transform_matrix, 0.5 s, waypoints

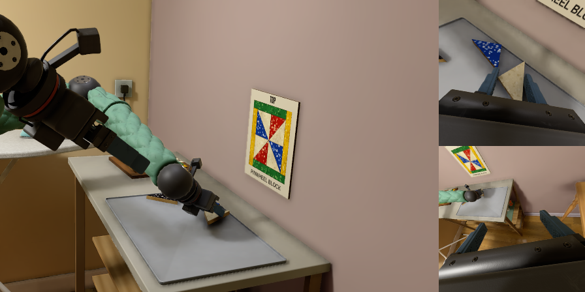R 466 -568 372, 74 32 -60, 31 -94 -12, 110. L 879 -47 35, 71 39 -59, 48 -88 0, 52. Base. Camera 311 -1188 540, 44 87 -24, 90 -44 7
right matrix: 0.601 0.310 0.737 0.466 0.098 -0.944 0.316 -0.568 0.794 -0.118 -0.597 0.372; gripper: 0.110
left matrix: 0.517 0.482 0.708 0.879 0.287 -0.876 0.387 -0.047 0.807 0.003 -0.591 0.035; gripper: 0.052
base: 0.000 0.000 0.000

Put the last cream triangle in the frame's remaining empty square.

right matrix: 0.600 0.310 0.738 0.466 0.099 -0.944 0.316 -0.569 0.794 -0.116 -0.596 0.372
left matrix: 0.514 0.477 0.713 0.871 0.278 -0.879 0.387 0.036 0.812 0.000 -0.584 0.072; gripper: 0.042
base: 0.000 -0.001 0.000
